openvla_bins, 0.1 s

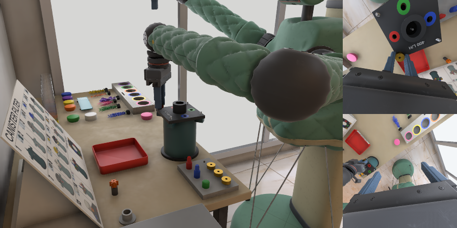R -63 -414 1104, 1 93 36, -2 -36 93, 110. L -38 -36 945, 1 93 37, -29 36 -89, 24. Base. Camera 481, -1 -93 -37

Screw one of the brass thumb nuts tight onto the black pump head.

128 128 128 128 128 128 255 128 128 128 128 128 128 91 128 128 128
